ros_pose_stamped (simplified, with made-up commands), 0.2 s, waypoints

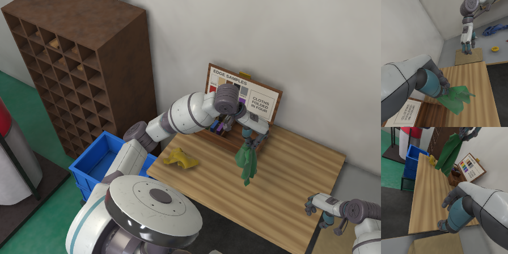R 587 -370 198, 1 1 -100, 48 88 1, 42, tips 21 27 154, 30 90 155, 6 89 154. L 656 -42 367, 0 0 -100, -48 88 0, 0, tips 19 -47 154, 31 -61 155, 6 -63 154. Base. Camera -220 -305 1524, 54 34 -77, 52 -85 -1
right_pose: {position: {x: 0.5871, y: -0.3697, z: 0.1976}, orientation: {x: 0.246, y: 0.969, z: 0.004, w: 0.003}}
right_gripper: {position: 0.0417}
right_thumb: {thumb_x: 0.0211, thumb_y: 0.0273, thumb_z: 0.1535}
right_index: {index_x: 0.0303, index_y: 0.0896, index_z: 0.1548}
right_middle: {middle_x: 0.0056, middle_y: 0.0891, middle_z: 0.1543}
left_pose: {position: {x: 0.6555, y: -0.0423, z: 0.3671}, orientation: {x: -0.250, y: 0.968, z: 0.001, w: 0.001}}
left_gripper: {position: 0.0000}
left_thumb: {thumb_x: 0.0190, thumb_y: -0.0474, thumb_z: 0.1542}
left_index: {index_x: 0.0310, index_y: -0.0612, index_z: 0.1545}
left_middle: {middle_x: 0.0060, middle_y: -0.0632, middle_z: 0.1542}
base: {forward: 0.0000, left: 0.0000, turn_left: 0.000}

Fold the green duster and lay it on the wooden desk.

right_thumb: {thumb_x: 0.0213, thumb_y: 0.0272, thumb_z: 0.1535}
right_index: {index_x: 0.0302, index_y: 0.0897, index_z: 0.1548}
right_middle: {middle_x: 0.0056, middle_y: 0.0888, middle_z: 0.1543}
left_thumb: {thumb_x: 0.0257, thumb_y: -0.0840, thumb_z: 0.1384}
left_index: {index_x: 0.0279, index_y: -0.0391, index_z: 0.1446}
left_middle: {middle_x: 0.0067, middle_y: -0.0542, middle_z: 0.1492}
base: {forward: 0.0001, left: 0.0001, turn_left: 0.000}
